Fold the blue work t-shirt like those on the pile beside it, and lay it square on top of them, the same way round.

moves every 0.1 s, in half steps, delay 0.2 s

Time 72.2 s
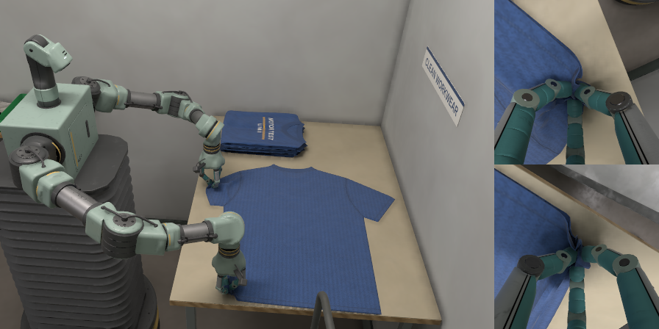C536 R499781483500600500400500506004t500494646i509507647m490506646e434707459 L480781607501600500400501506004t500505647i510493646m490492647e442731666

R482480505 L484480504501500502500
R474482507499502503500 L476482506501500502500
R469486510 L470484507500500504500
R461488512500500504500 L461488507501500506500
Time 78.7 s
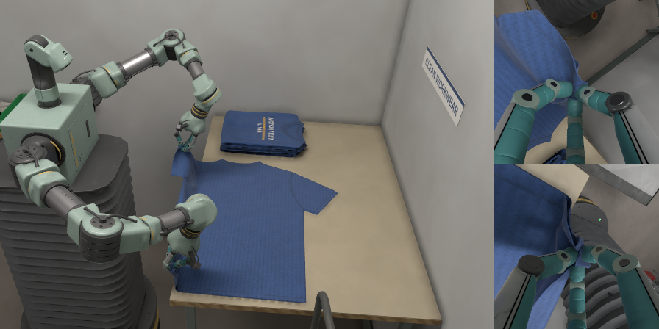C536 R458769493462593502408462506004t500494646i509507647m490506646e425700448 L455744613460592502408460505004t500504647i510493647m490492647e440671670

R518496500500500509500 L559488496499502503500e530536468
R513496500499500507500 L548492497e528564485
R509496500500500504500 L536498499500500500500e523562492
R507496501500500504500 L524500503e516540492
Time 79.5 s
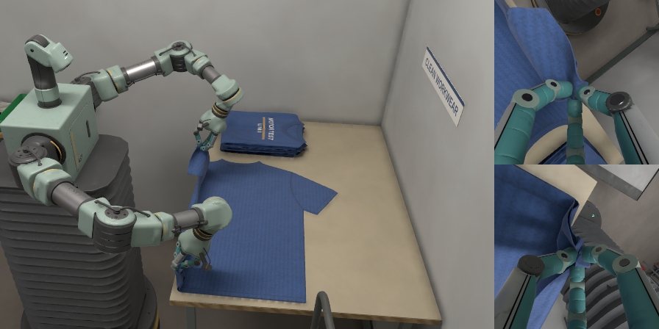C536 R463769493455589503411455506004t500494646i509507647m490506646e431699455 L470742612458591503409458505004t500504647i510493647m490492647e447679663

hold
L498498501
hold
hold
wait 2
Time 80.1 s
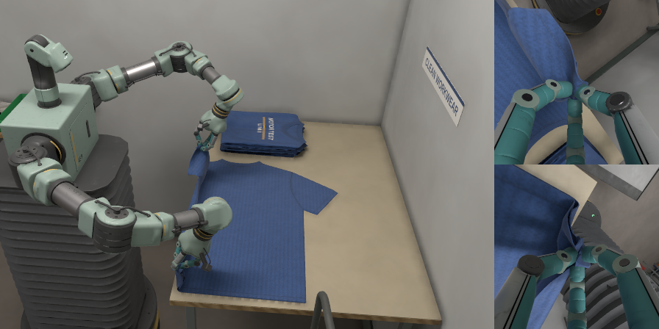C536 R463769493455589503411454506004t500494646i509507647m490506646e431699455 L470742612458591503409458505004t500504647i510493647m490492647e447680662

hold
R500498500 L505496502499500498500
R502498499501500502500 L514496501
R506498499500500504500 L527494499498500496500
R511498499501500506500 L535496497499500494500
R513498500501500506500 L544496497500500491500
R516498500501500506500 L548498497499500489500
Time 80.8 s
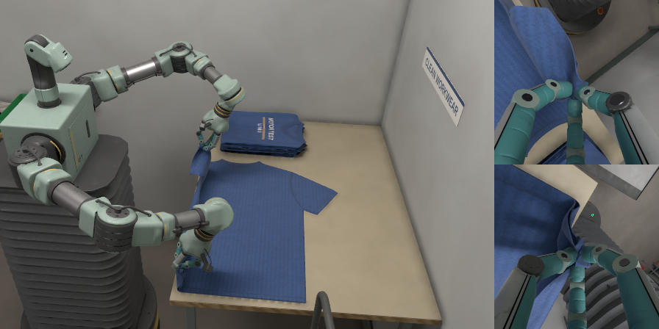C536 R463769492453588503412453506004t500494646i509507647m490506646e431699456 L473742612459591502409459506004t500504647i510493647m490492647e448680662

R516500500501500506500 L548498497499500489500
R516500500499498507500 L548500497499500489500
R518500500499500507500 L546506498499500489500
R518502500499500507500 L546512498500500491500
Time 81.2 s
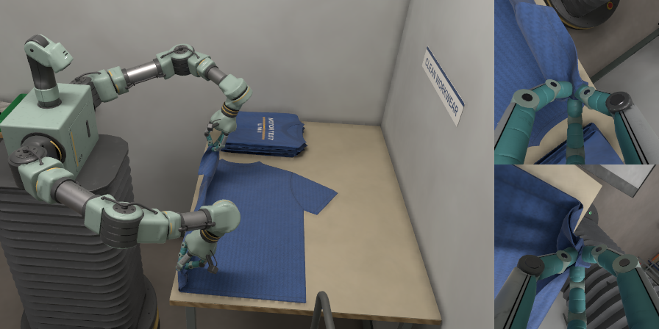C536 R466769492450586504414450505004t500494646i509507647m490506646e434699459 L481742611464593502407464506004t500504647i510493647m490492647e449680658

R518504500501500506500 L545518499500500491500
R516506500501500506500 L542520498500500491500
R513504500500500504500 L533518498
R509502500500500504500 L524514498499500494500
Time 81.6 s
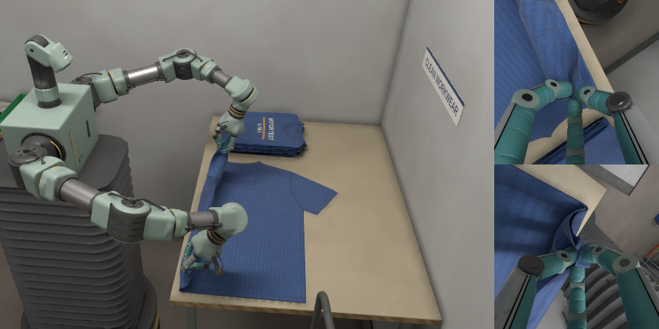C536 R470770492446584503416446505004t500494646i509507647m490506646e438699464 L489745611469595501405469506004t500504647i510493647m490492647e452683654

L513508500
hold
hold
R496498500
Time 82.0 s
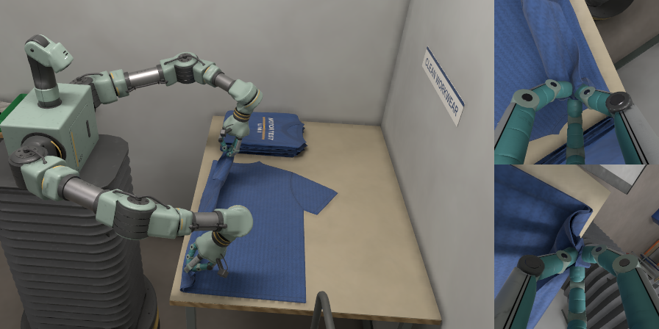C536 R472771492444583504417444505004t500494646i509507647m490506646e440700468 L494747611471596501404471506004t500504647i510493647m490492647e453685652

hold
hold
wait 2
L496496502
hold
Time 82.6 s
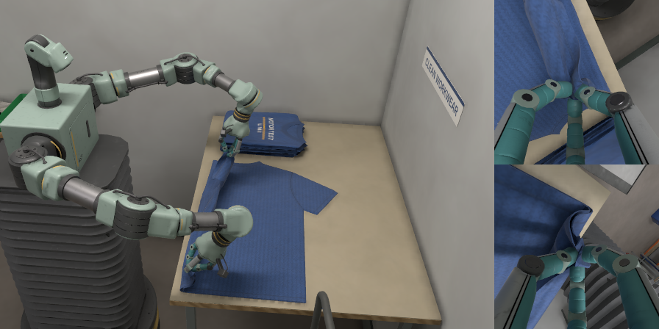C536 R471771492444583504417444505004t500494646i509507647m490506646e440700468 L494747611472596501404472506004t500504647i510492647m490492647e453685652

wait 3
R496498502 L495498503
R493498504 L490498503 B502500499
R491498505 L487498505 B504500498
R489498506500498500500 L485496506 B505500497
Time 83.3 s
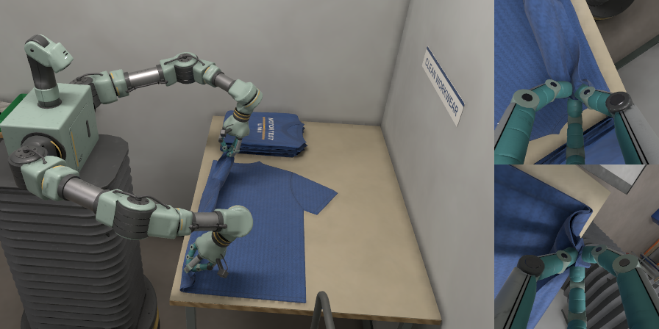C536 R471771492444583504417444505004t500494646i509507647m490506646e440700468 L494747611472596501404472506004t500504647i510492647m490492647e453685652

R488498507 L482498509500498500500 B506501497
R484498508 L477496512 B508501496
R481496510500498500500 L472496515 B509500495
R480498513 L469498514500498500500 B510500495
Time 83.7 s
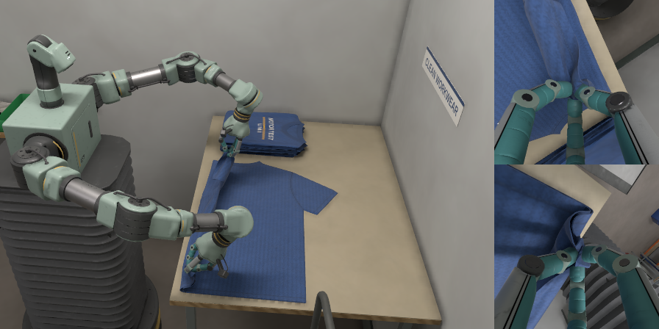C536 R472771492444583504417444505004t500494646i509507647m490506646e441700466 L494747611472596501404472506004t500504647i510492647m490492647e455685653

R477498512500496500500 L466498513500496500500 B511500495
R475498513 L463496515 B513501494
R474496516500496500500 L460498519500496500500 B514501493
R473496517500496500500 L457498521500496500500 B514501492
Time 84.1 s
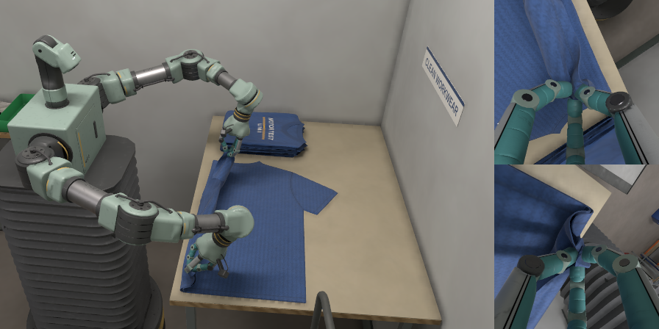C536 R472771492444583504417444505004t500494646i509507647m490506646e442700463 L494747611472596501404472506004t500504647i510492647m490492647e458684657

R470498520500496500500 L453498523501496502500e483504536 B515500492
R466498518500496500500 L450496520500496500500 B516500492
R466498518500496500500 L450496520500496500500 B516500492
R468498517500496500500 L450498522500496500500 B517501491
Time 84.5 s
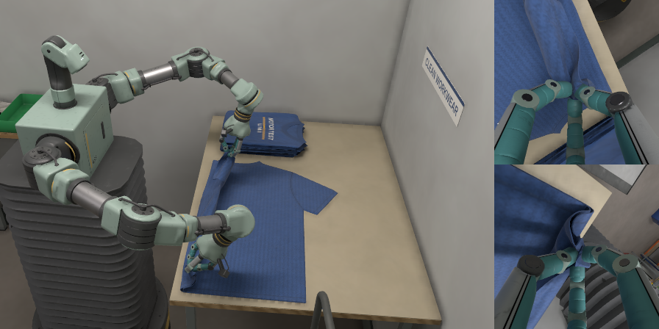C536 R472771492445583504417445505004t500494646i509507647m490506646e444700459 L495747611472596501404472506004t500504647i510492647m490492647e462684661

R466496521500496500500 L447496524500494500500 B517501491
R466496521500494500500 L445496525 B518501491
R467498522 L445498525501494502500 B518500491
R466498521500496500500 L445498525 B518500491
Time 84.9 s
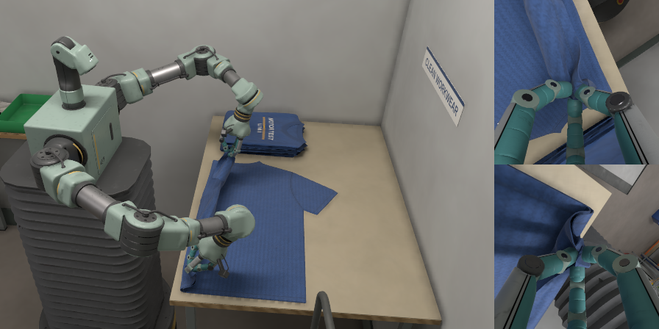C536 R472771492445583504417444505004t500494646i509507647m490506646e447701455 L495747611472596501404472506004t500504647i510492647m490492647e468683665

R466498521501496502500 L447498524501496502500 B517500491
R465498519501496502500 L447496524500496500500 B517501491
R466496521500494500500 L445496525500494500500 B518501491
R466498521 L447498524 B517501491
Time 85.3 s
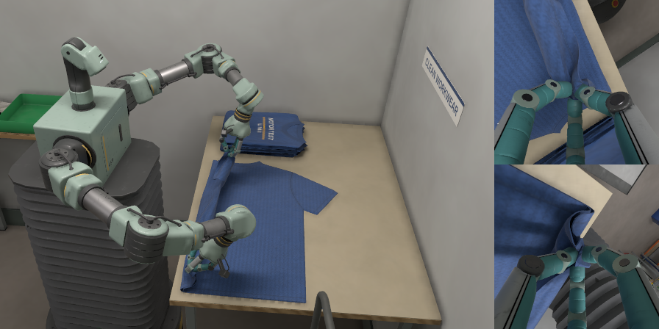C536 R472771492444583504417444505004t500494646i509507647m490506646e450701451 L495747611472596502404472506004t500504647i510492647m490492647e473683669

R467498520500496500500 L450498522500494500500 B516500492
R468498517500496500500 L452498521 B516500492
R468496517500496500500 L451496519500496500500 B515500492
R472498515500496500500 L456498519 B514501492
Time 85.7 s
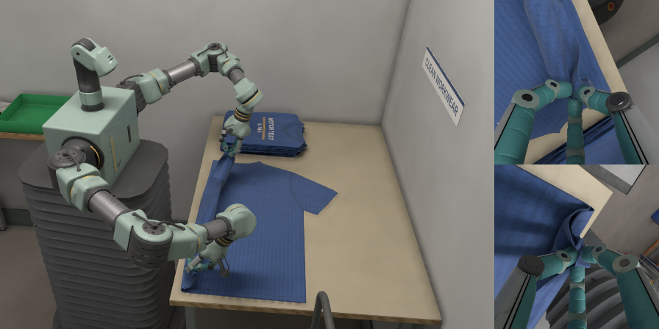C536 R472771492444583503417444505004t500494646i509507647m490506646e453702447 L495747611472596501404472506004t500504647i510492647m490492647e478683672

R474498516500496500500 L458498518500496500500 B513501493
R474498514 L460496519500496500500 B513501494
R478498514500496500500 L464498517 B511500495
R479498511 L466498513 B510500495
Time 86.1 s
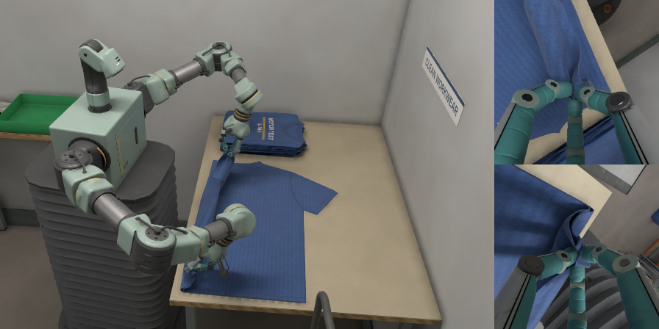C536 R472771492444583503417444505004t500494646i509507647m490506646e455703444 L494747611472596501404472506004t500504647i510492647m490492647e483683674

R481498510 L470498512500498500500 B509500495
R481498508500498500500 L473496510 B508500496
R486498508 L480496509500498500500 B506500497
R488498507 L483496507 B505500498
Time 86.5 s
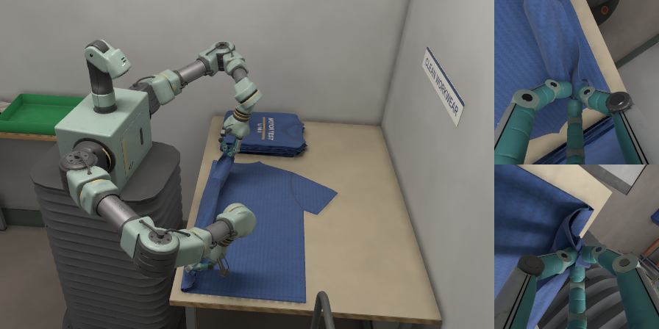C536 R472771492444583503417444505004t500494646i509507647m490506646e457703442 L494747611472596501404472506004t500504647i510492647m490492647e485683676

L487496505500498500500 B503501498
R492498502 L490498503
hold
hold
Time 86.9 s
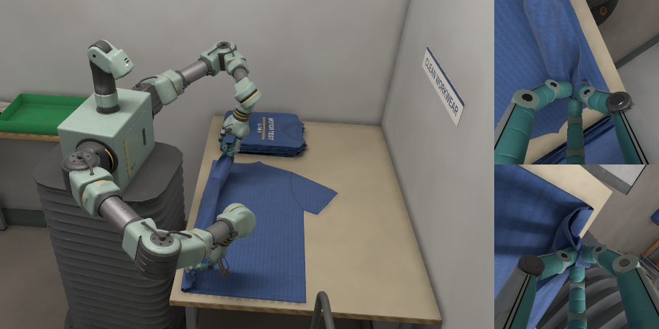C536 R472771493444583503417444505004t500494646i509507647m490506646e458704441 L494747611472596501404472506004t500504647i510492647m490492647e487683677

hold
hold
hold
hold
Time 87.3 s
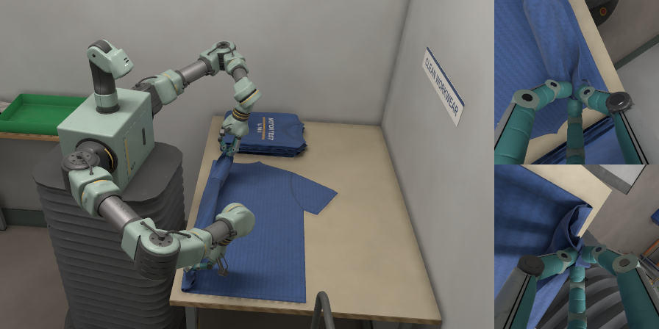C536 R471771493444583503417444505004t500494646i509507647m490506646e458704441 L493747612472596501404472505004t500504647i510492647m490492647e486683677

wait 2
R498498501501500502500 L502500499501500502500
R500498500500500504500 L506506499500500504500
R504500498501500506500 L514514497501500506500
R505500497500500509500 L521520498500500509500
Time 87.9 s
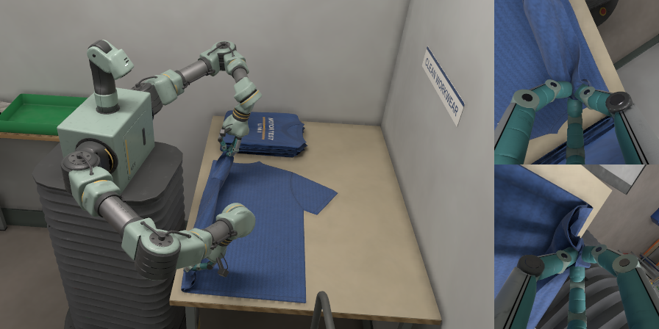C536 R471771493444583503417444505004t500494646i509507647m490506646e458704441 L493748612472596501404472506004t500504647i510492647m490492647e487683677

R508502498500500513500 L528528497502500512500
R508502498501500515500 L530532497501500515500
R508504498502500517500 L532536496502500517500
R507504496502500517500 L532538496502500517500
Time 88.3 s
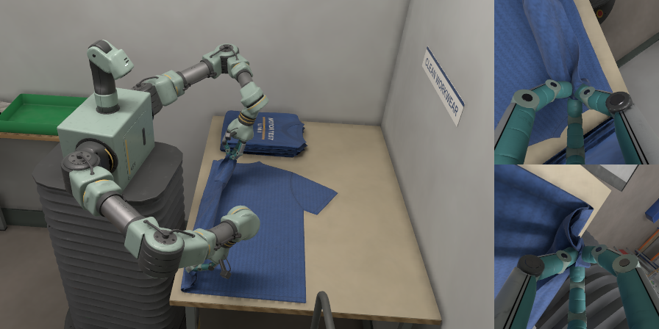C536 R472771493439579504421439505004t500494646i509507647m490506646e460704442 L497751611466594502406466505004t500504647i510492647m490492647e489685675

R505504497500500518500 L529540496502502517500
R507504496500500518500 L529540496501502515500
R506504499500500518500 L528540497500500516500
R505506497500500518500 L526542498500500516500
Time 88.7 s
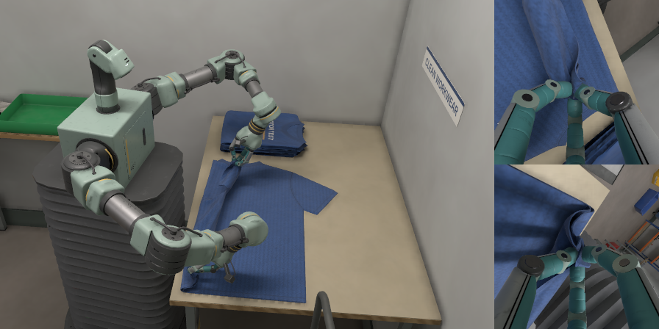C536 R474772492432573504427432504004t500494646i509507647m490507646e463705446 L502758611457590503410457505004t500504647i510492647m490492647e494689670

R505506497500500516500 L523544497502500517500
R505506497500500516500 L523544497501500515500
R505508497501500515500 L520546496501500515500
R504508498502500517500 L520546496501500515500
